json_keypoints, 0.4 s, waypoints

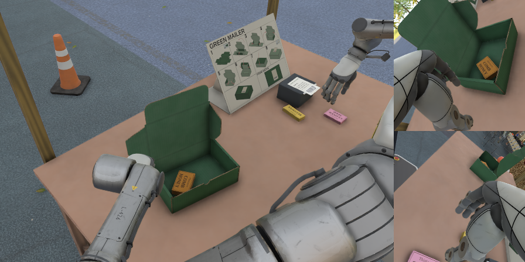R 442 -567 142, 1 1 -100, 9 100 1, 67, tips 12 9 134, 25 92 136, 7 93 135, -12 93 131. L 568 238 172, 10 -4 -99, -54 84 -9, 39, tips 12 -13 134, 16 -89 136, 7 -47 80, -11 -44 71. Base. Camera 24 559 938, 54 -51 -67, -69 -73 0
{"right": {"points": [440.2, -568.5, 262.3, 437.6, -610.8, 141.9, 445.6, -524.1, 142.7], "thumb": [11.8, 9.3, 134.2], "index": [25.1, 92.3, 135.8], "middle": [6.8, 92.7, 135.4], "ring": [-11.6, 93.1, 131.1]}, "left": {"points": [556.1, 242.6, 291.8, 552.3, 262.5, 169.9, 583.8, 213.4, 175.0], "thumb": [12.4, -12.9, 134.0], "index": [16.4, -88.5, 135.5], "middle": [7.1, -46.7, 79.9], "ring": [-10.7, -43.8, 71.4]}, "base": [0.0, 0.0, 0.000]}

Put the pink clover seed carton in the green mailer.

{"right": {"points": [437.8, -620.2, 216.2, 436.8, -663.5, 96.2, 438.6, -577.0, 96.2], "thumb": [11.7, 10.0, 134.0], "index": [25.1, 91.9, 135.7], "middle": [6.0, 92.7, 135.5], "ring": [-11.6, 93.3, 131.1]}, "left": {"points": [556.1, 242.5, 291.8, 552.2, 262.3, 169.9, 583.8, 213.2, 175.0], "thumb": [12.6, -13.5, 134.0], "index": [16.4, -88.0, 135.5], "middle": [7.1, -46.8, 80.0], "ring": [-10.7, -43.7, 71.5]}, "base": [0.0, 0.1, 0.000]}
